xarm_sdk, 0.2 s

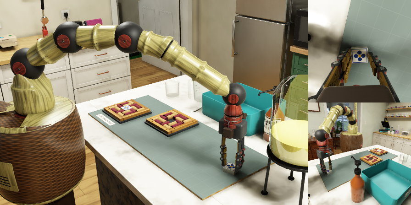R 277 -757 45, 0 0 -100, 5 100 0, 45. Base. Camera -879 -1191 832, 76 51 -40, 54 -84 -5
arm.set_servo_cartesian([277.4, -757.1, 44.6, 180.0, 0.1, 177.0])
arm.set_gripper_position(289)
base.move(0.0, 0.0, 0.0)

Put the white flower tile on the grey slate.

arm.set_servo_cartesian([278.2, -756.9, 56.0, 180.0, 0.1, 177.0])
arm.set_gripper_position(267)
base.move(0.0, -0.1, 0.0)
